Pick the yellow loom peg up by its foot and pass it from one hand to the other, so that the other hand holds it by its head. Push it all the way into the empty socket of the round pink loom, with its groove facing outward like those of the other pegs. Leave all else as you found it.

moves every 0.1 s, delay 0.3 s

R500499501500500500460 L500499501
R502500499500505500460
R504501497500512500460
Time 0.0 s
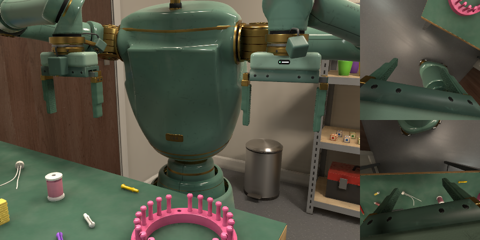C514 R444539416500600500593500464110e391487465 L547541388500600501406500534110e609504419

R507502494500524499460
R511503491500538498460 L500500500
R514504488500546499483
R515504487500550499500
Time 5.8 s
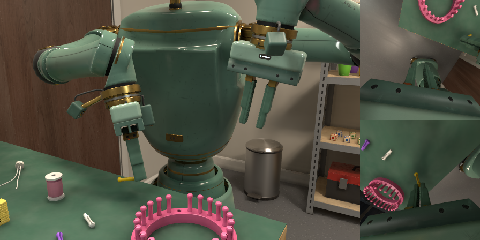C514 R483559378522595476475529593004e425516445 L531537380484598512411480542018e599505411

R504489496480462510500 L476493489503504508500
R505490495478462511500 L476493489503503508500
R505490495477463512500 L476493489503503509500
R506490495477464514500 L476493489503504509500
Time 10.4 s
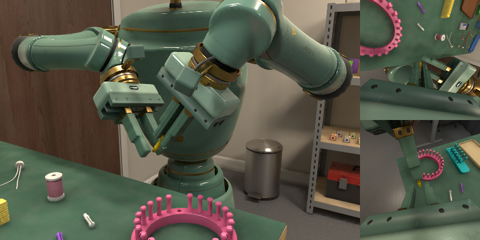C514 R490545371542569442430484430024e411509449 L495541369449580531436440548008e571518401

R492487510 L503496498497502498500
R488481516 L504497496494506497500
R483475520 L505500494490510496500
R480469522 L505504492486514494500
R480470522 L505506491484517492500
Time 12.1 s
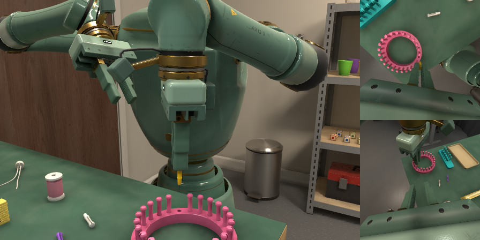C514 R476526385543569442430484430024e395498459 L502548359499600501487499599008e558514400

L500500501
hold
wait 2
L500502500
L499505500
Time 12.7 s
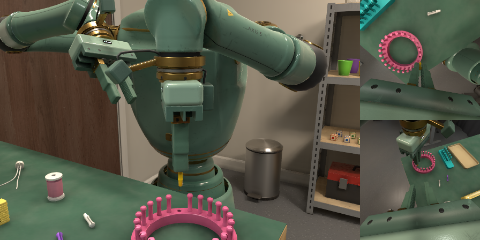C514 R476526385543569442430484430024e395498459 L502549358500600500489500599008e558513399

L499510500e497510501
L499513500e498514502
L500514500
L500513500
L500510500
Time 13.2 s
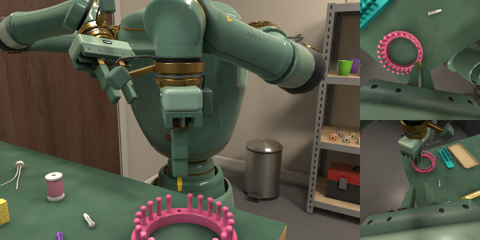C514 R476526385543569442430484430024e395498459 L502551358500600500489500599008e557516400

L500506500
hold
L500500501
hold
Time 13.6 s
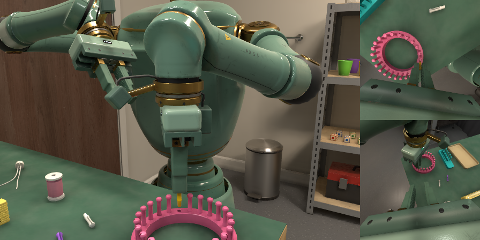C514 R476526385543569442430484430024e395498459 L502557358500600500489500599008e557520401

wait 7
L501500501
L501501501
L501502500
L500503500
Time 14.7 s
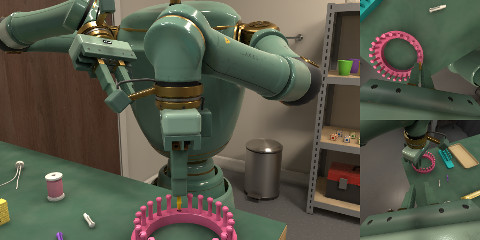C514 R476526385543569442430484430024e395498459 L502558358500600500489500599008e557521401

L500504501
L500506501
L500507501
L500508501
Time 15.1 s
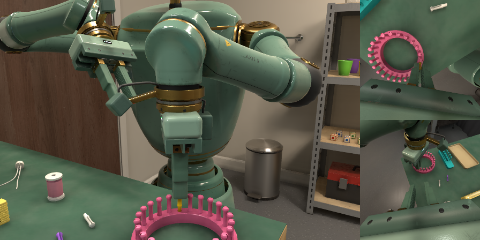C514 R476526385543569442430484430024e395498459 L502559358501600500489500599008e557521401

L500509501
hold
hold
L500502501
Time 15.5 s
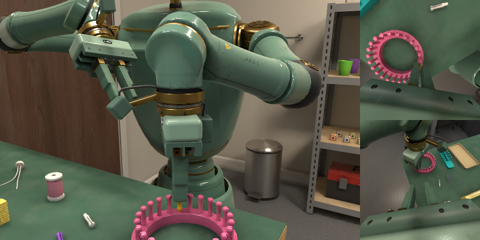C514 R476526386543569442430484430024e395498459 L502560358500600500489500599008e557522401

L500500501
L500498501
L500496501
hold
hold
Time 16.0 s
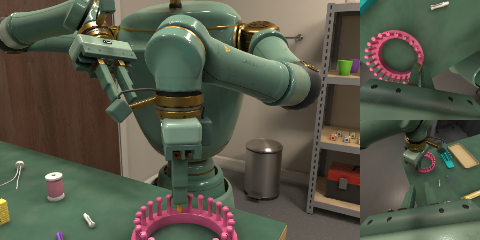C514 R476526385543569442430484430024e395498459 L502561358501600500489500599008e557523401

hold
L500500500
L500501501
hold
L501500500500500500510
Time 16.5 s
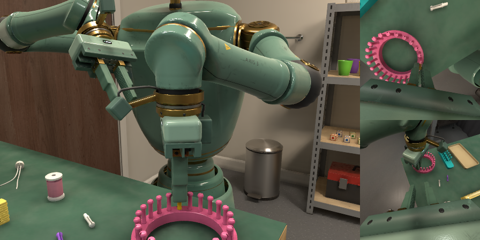C514 R476526385543569442430484430024e395498459 L502560358500600500489500599008e557522401

L501499500500500500507
L500499501
hold
hold
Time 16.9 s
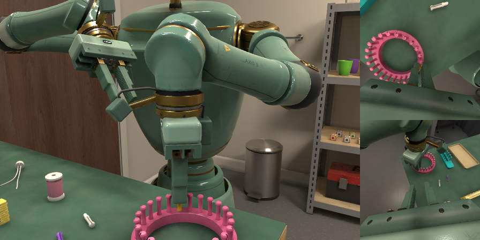C514 R476526385543569442430484430024e395498459 L502561358500600500489500599018e557523401

L500496501
L500491501
L501481500
L501472501
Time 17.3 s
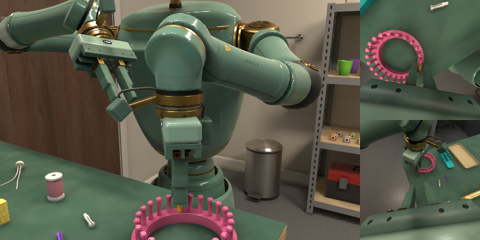C514 R476526385543569442430484430024e395498459 L502561358500600500489500599015e557523401

L500465501
L500462501500500500530
L500470501
L501481501
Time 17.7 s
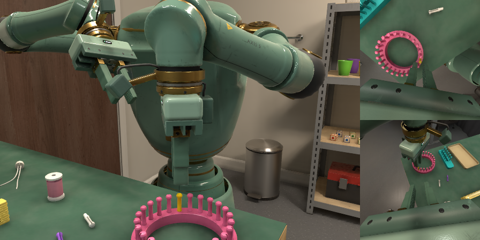C514 R476526385543569442430484430024e395498459 L502551358500600500489500599015e557517400

L500491501
hold
L500499501
hold
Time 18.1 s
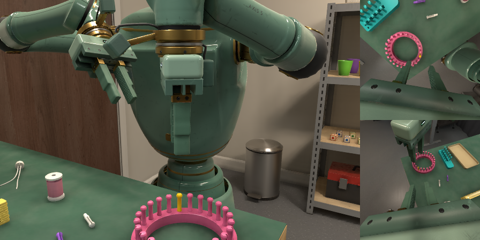C514 R476526385543569442430484430024e395498459 L502540358500600500489500599045e557508399

hold
hold
hold
hold
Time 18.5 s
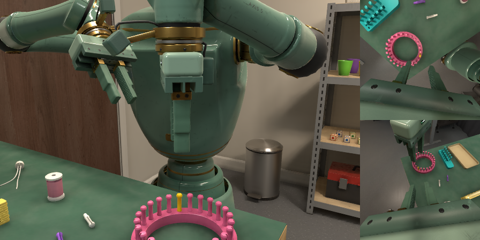C514 R476526385543569442430484430024e395498459 L502540358500600500489500599045e557507399

hold
hold
hold
hold
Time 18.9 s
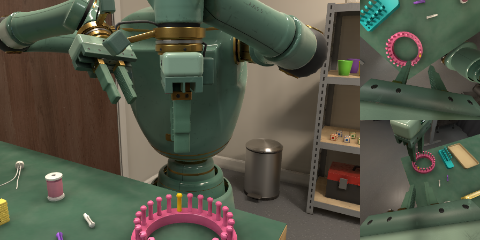C514 R476526385543569442430484430024e395498459 L502540358500600500489500599045e557507399

done
